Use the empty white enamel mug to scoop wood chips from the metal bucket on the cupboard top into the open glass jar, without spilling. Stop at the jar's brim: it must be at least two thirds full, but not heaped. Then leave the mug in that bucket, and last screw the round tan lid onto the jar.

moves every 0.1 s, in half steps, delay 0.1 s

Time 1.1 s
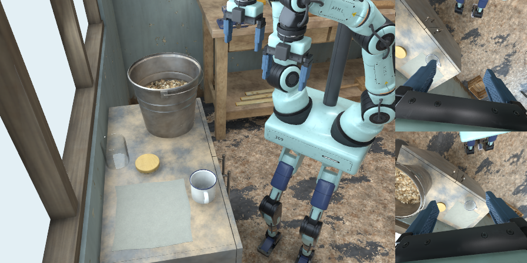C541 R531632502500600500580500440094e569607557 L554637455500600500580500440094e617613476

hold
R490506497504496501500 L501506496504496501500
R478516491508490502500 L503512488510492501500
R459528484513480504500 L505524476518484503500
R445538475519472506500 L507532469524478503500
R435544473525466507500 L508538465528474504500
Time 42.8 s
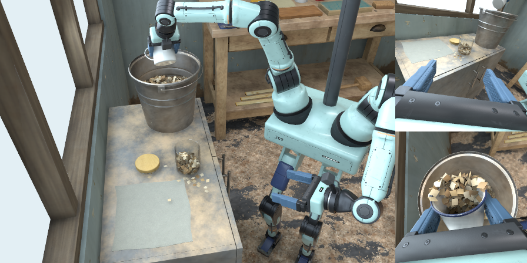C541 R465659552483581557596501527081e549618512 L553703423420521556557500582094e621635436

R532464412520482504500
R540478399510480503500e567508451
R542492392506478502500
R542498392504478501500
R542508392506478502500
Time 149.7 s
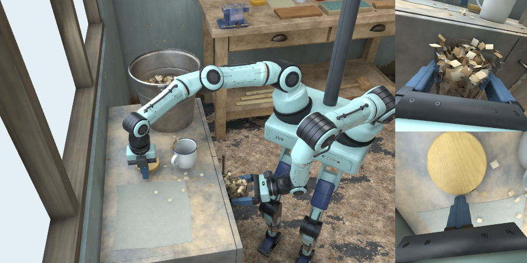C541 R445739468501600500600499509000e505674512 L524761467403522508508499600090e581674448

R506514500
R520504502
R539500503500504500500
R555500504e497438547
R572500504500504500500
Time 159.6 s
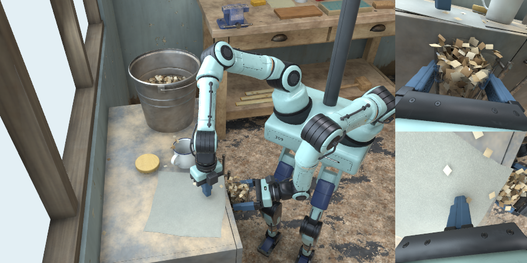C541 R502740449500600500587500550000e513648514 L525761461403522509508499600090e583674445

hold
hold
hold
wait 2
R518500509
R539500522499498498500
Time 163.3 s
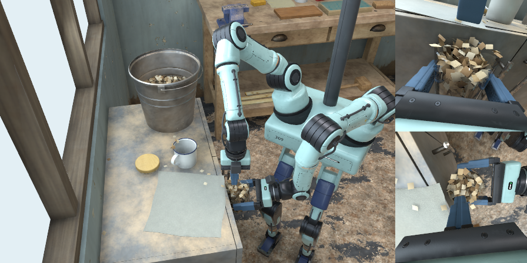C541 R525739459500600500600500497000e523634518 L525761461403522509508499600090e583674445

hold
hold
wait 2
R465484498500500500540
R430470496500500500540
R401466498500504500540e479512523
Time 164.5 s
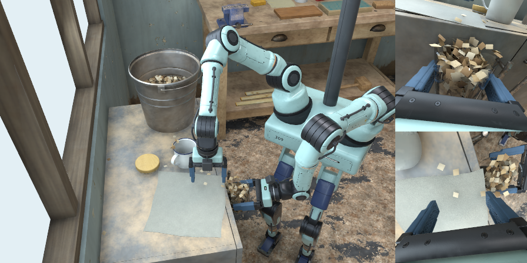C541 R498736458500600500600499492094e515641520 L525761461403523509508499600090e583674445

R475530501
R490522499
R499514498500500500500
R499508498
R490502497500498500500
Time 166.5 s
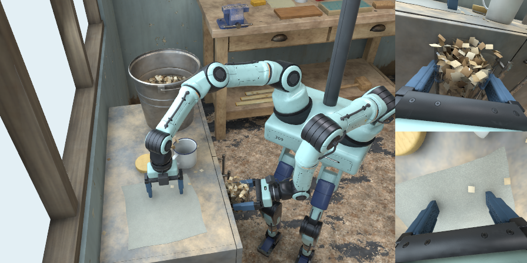C541 R463741451500600500599499512093e508668507 L525761461403523509508499600090e583674445

R483502495500496500500
R492500498
R498492499
R500484500500500500466
R501470498
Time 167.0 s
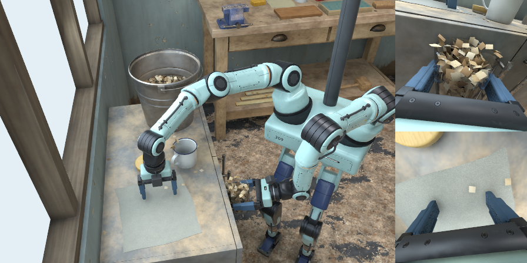C541 R460741450500600500599499515094e509670505 L525761461403523509508499600090e583674445

R501466498
R500474500
hold
hold
hold
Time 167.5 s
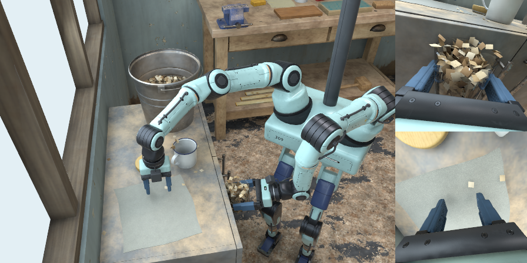C541 R460736450500600500599500515060e510668505 L525761461403522509508499600090e583674445

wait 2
R502500513500498500460 L499498510499502502500
R505504524499498502460 L496498520499506502500
R503508532499496502460 L496498528502510501500
R505514526500496500480 L496500528502512501500
R501518517500498500500 L498500527500512500500
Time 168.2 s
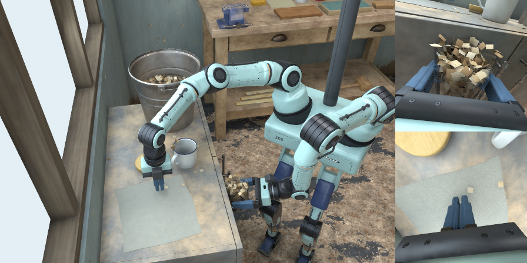C541 R461736453500600500599500516000e508664510 L524761464403522511512499599090e583674445

R503518505 L497500524500510500500
R499514502 L499498518
R502510501
R508506502
R518504503
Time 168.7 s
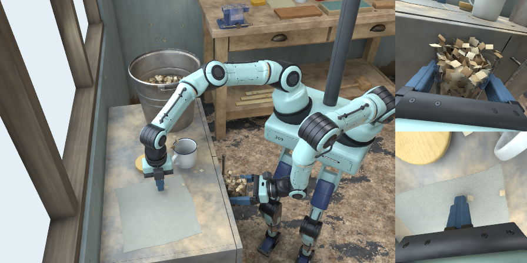C541 R461740455500600500599500517000e507664512 L524761469404522518518498598090e582674447

R527500506
R534498506
R536498506
R536500506e500476521
R536500506
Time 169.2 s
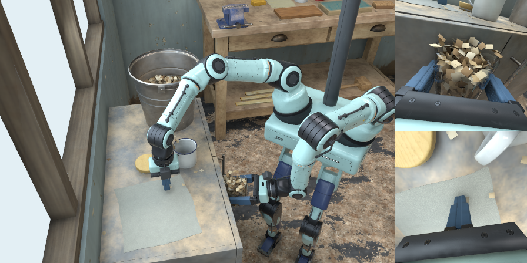C541 R468740456499600500599501517000e508657516 L524761469404522518518498598090e582674447

R538500507
R538500505
R538500507
R538500507
R538500507
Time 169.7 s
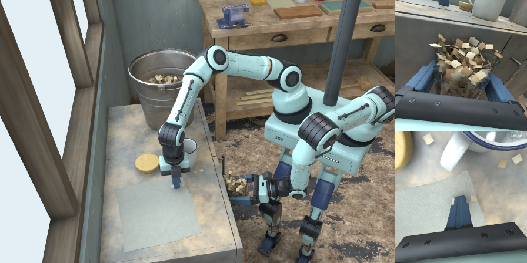C541 R476740458499600500599501517000e509652519 L524761469404522518518498598090e582674447

R538500507
R538498507
R536500506
R530500505
R520500502
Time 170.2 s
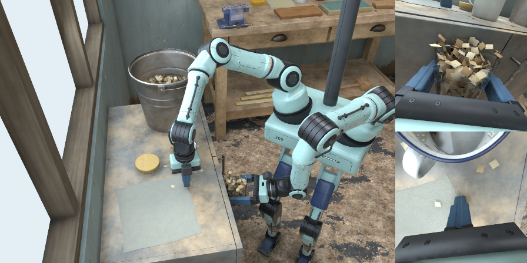C541 R485740459499600500599501517000e511647521 L524761469404522518518498598090e582674447

hold
hold
hold
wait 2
R501478534500504500500
R500464565500508500500
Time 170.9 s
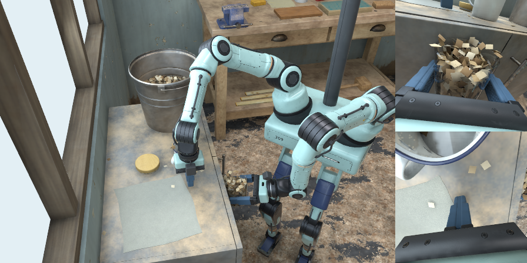C541 R486740460500600500599500517000e512645522 L524761469404522518518498598090e582674447

R500482579498510499500
R503518568499508498500
R502536542501506498500
R501528519
R509514505500504500500
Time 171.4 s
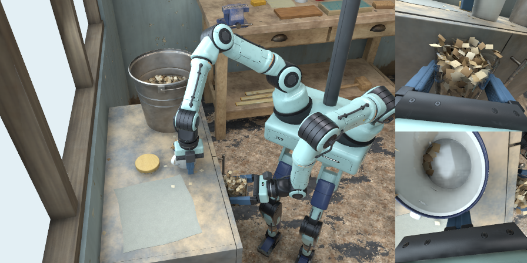C541 R487740473500600499599500511000e513640530 L524761469404522518518498598090e582674447

R520506504500508500500
R530500505500518500500
R534500506500528500500
R538500505500536500500
R539498501500540500500
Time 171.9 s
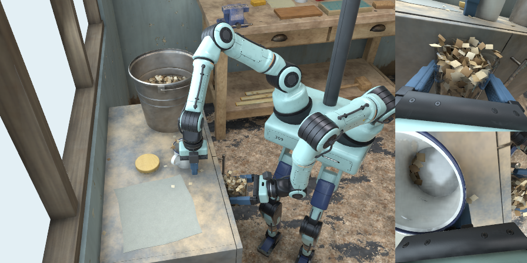C541 R492742475500600499600500498000e515637530 L524761469404522518518498598090e582674447

R540498497501542498500
R540498493501542498500
R545500488500534500500
R556500481500524500500
R577500471e515492477
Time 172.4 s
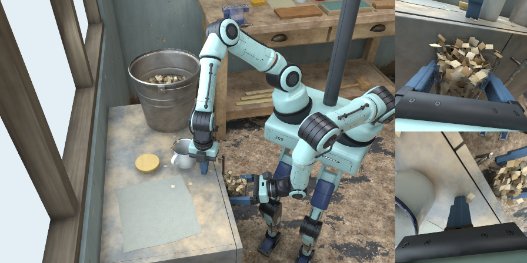C541 R502742473500600499595500468000e519633527 L524761469404522518518498598090e582674447

R594500463e517494472
R599498462500496500500e517494470
R587494467500492500500
R556494481
hold
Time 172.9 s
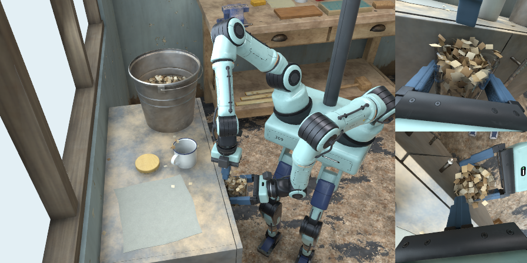C541 R520741466500600499594500466000e522632522 L524761469404522518518498598090e582674447

R504500499
hold
hold
R484484525502514501500
R469470549502530501500
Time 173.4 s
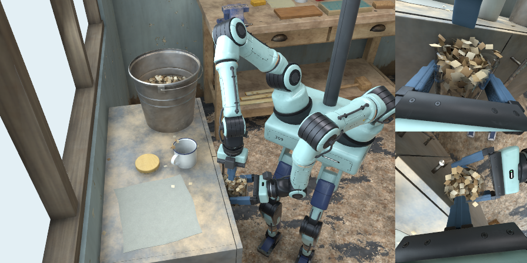C541 R523741465500600499595499468000e523631522 L524761469404522518518498598090e582674447

R457464567500540500500
R457468567500542500500
R458474565500542500500
R459478563500542500500
R461484563500542500500
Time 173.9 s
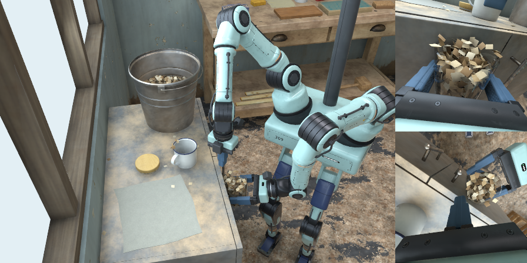C541 R514734480500600500580500440000e528623534 L524761469404522518518498598090e582674447

R461490563502542501500
R459494563502540501500
R459500563500540500500
R458506565500540500500
R457514567500542500500
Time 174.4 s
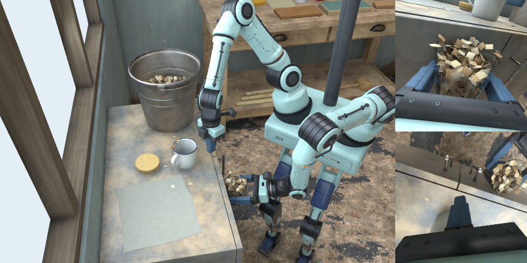C541 R505732493500600500559500419000e531621540 L524761469404522518518498598090e582674447

R454524570502540501500
R454530570500538500500
R461534563500532500500
R468532551500526500500
R481526530
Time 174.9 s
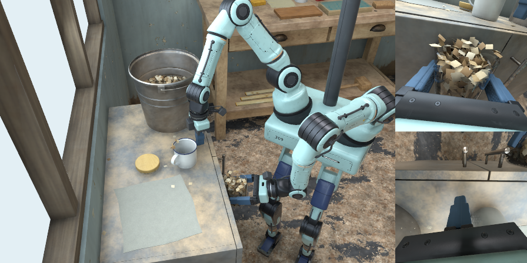C541 R494738510500600500529500404000e528622544 L524761469404522518518498598090e582674447

R490520512
R500512492
R507506477500498500500
R512500458500496500500
R517500442500494500500
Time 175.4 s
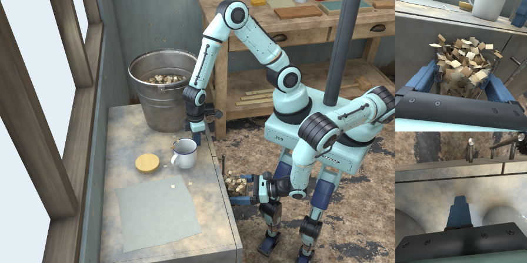C541 R493742510500600500526500403000e526624542 L524761469404522518518498598090e582674447

R522500425500494500500
R525500416500494500500
R526500412500488500500
R525500414500482500500e485518464
R524500426500472500500
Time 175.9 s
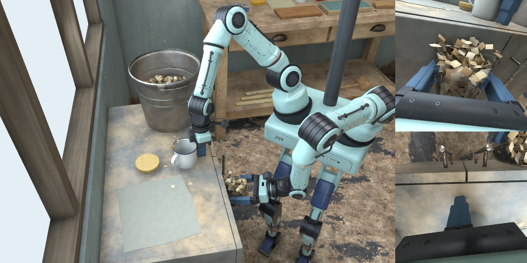C541 R498742492500600500532500405000e524627533 L524761469404522518518498598090e582674447

R520500439500464500500
R520500452500456500500
R520500460500454500500
R518500466500454500500
R517500470498454499500
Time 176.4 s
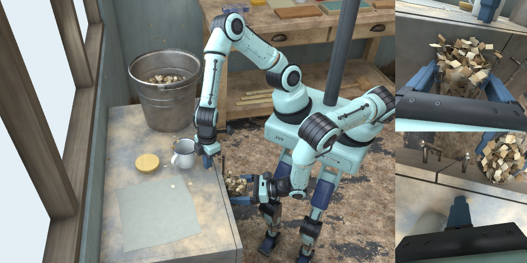C541 R503741479500600501560501420000e522630528 L524761469404522518518498598090e582674447

R521500471498454499500
R529500471500456500500
R556500458500458500500
R580500446500462500500
R587498446500470500500
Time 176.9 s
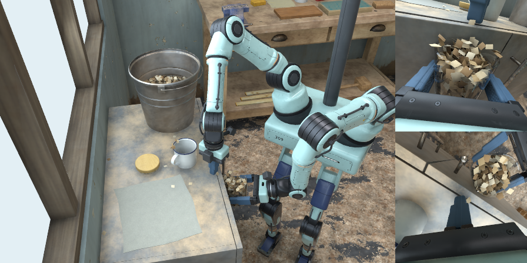C541 R509742473500600500582500443000e522631525 L524761469404522518518498598090e582674447

R573494459500480500500
R544494478500488500500
hold
hold
hold
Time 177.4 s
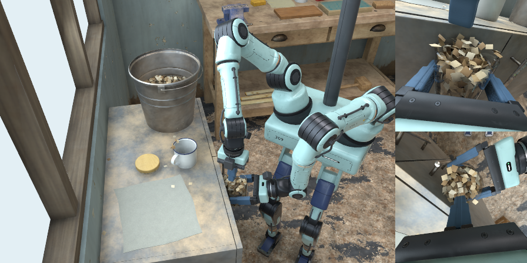C541 R523741464500600500590500457000e524631519 L524761469404522518518498598090e582674447

R473482500500514500500 L502498494e496500505
R448464501500528500500 L503498490499498502500e499500502
R429458502500538500500 L505498485499496502500
R428466504500538500500 L506500481499494502500
R430476503500538500500 L504498478499494502500
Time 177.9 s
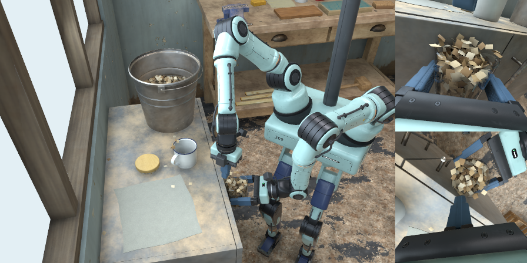C541 R516736464500600500583500445000e524630522 L524761467404522517517498599090e582674447

R430484503500538500500 L500498479500494500500
R430496503500538500500 L496498484
R429506502500538500500 L497498489500496500500
R427518501500538500500
R427528501500536500500
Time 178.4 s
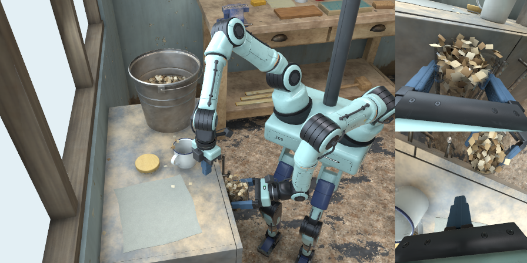C541 R498733465501600500560500420000e520634522 L524761463403521512513499599090e583674445

R434536504499530502500e469538491
R447538503499522502500
R468532501499514502500
R488524499500504500500
R503512490498494499500
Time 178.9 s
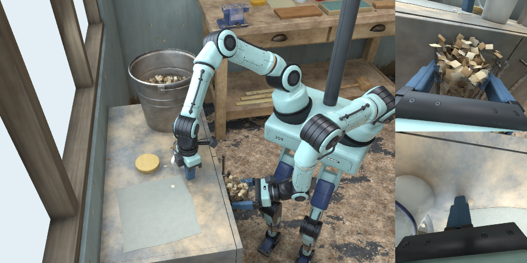C541 R486740465500600500544500410000e516641520 L524761463403521512512499599090e583674445

R509504484498484499500
R511500476500472500500
R512500472500462500500
R514500473500456500500
R515500477499456502500
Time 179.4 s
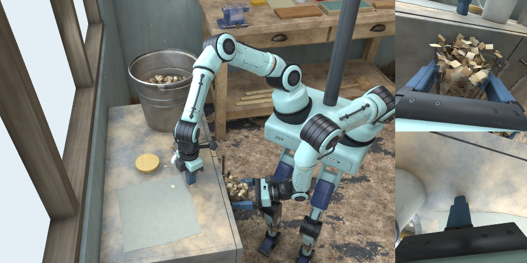C541 R488742461501600500560500420000e515643518 L524761463403521512512499599090e583674445

R516500480499454502500
R516500482500454500500
R515500484500454500500
R515500486500456500500
R515500490500456500500
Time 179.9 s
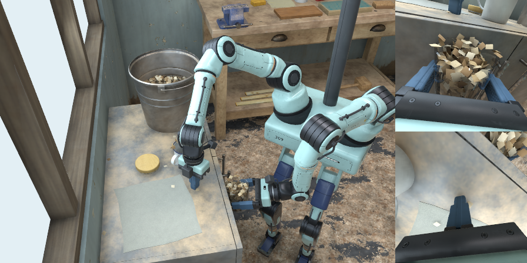C541 R491742457500600500583500444000e515644516 L524761463403521512512499599090e583674445

R515500490500454500500
R517500492500454500500
R517500492500454500500
R516500494500456500500
R514500494500456500500
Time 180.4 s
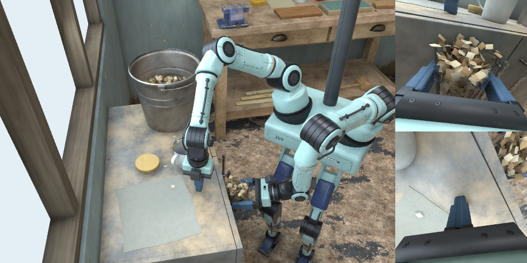C541 R495742455500600500597500477000e514645516 L524761463403521512512499599090e583674445

R516500496500454500500
R518500497498454499500
R520500502500454500500e495504511
R524500503500456500500e495502511
R533500508501456498500e499496510
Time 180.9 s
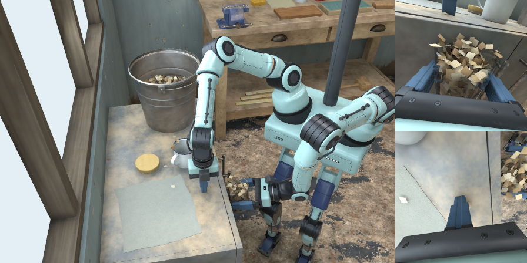C541 R498742454500600500599500514000e514645517 L524761463403521512512499599090e583674445

R544498513500458500500e505484510
R567500526500468500500
R589500539500480500500
R598496543
R589494539
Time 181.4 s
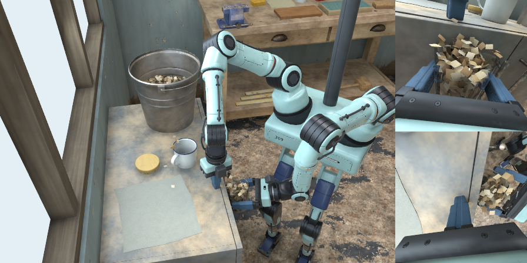C541 R511742458500600500591500541000e516641520 L524761463403521512512499599090e583674445

R557494525
R526498512
hold
hold
hold
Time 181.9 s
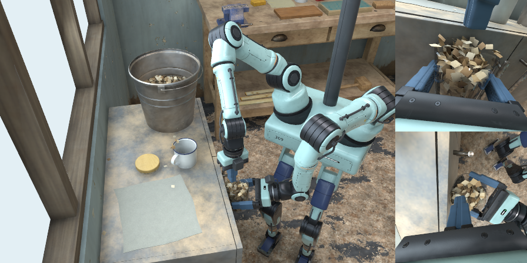C541 R523741464500600500591500542000e520635522 L524761463403521512512499599090e583674445

R501478496500494500500 L509490496
R502452494500488500500 L518478495
R505420491500480500500 L530460490
R505404489500474500500 L533444487502498501500
R501394484500470500500 L530428482e529428494
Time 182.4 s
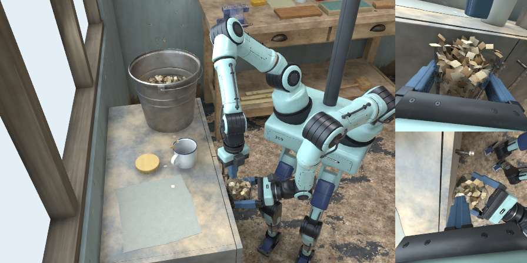C541 R523734463500600500588500548000e522632524 L527757462403522512512499599090e584671444

R496394478500466500500 L523418478502496501500
R491398468500464500500 L514412473
R485404460500462500500 L509410469
R478414454501462498500 L502410465499498502500
R473426448501462498500 L492414464
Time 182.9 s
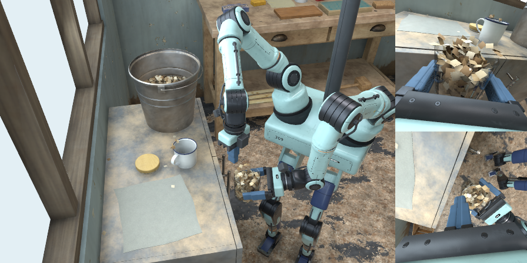C541 R522707456500600500569500572000e526626527 L533737456403522510510498599090e596648443

R470444445500462500500 L472426461500496500500
R469460441499462502500 L448442456500494500500e521456521
R467478436500462500500 L429462452
R463490433500464500500e479554436 L420478454499494502500
R460504432500464500500 L417490457499494502500
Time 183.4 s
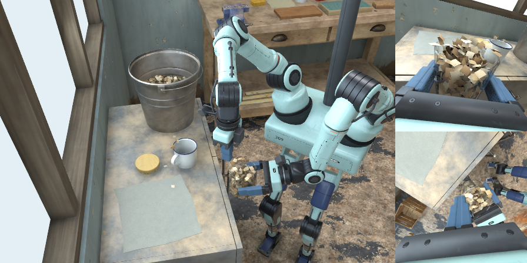C541 R516697444501600500547500588000e524632518 L525724447403522507507498600090e601639446

R460512432499464502500 L420496462
R460524436499464502500 L422504467500496500500
R463532443499468502500 L427512470
R467538455500474500500 L442520477
R471538464500480500500 L459526484
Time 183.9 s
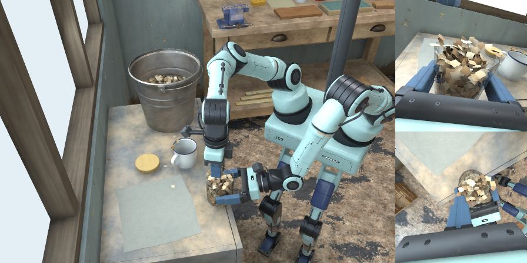C541 R507700429501600500520499598000e522646502 L506724438402521504504498600090e595644447

R475538470499482502500 L478526491
R477538472498484501500 L488524497
R480534475498486501500 L496516499
R483526480498490499500 L498510499
R491514489500494500500
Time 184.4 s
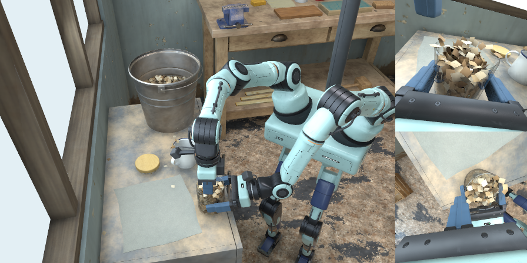C541 R500709421501600500505500600000e524657491 L500729436402521504503498600090e591651446

hold
hold
hold
hold
hold
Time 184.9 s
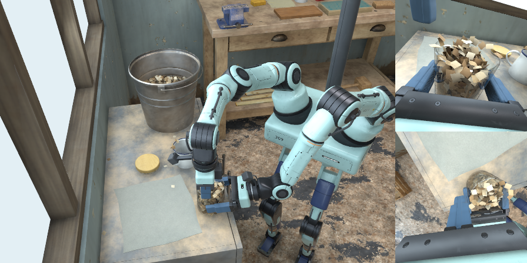C541 R499711420501600500503500600000e524658490 L500729436402521504503498600090e591651446

R511510497
R522520496
R526526497
R520524502
R512516503
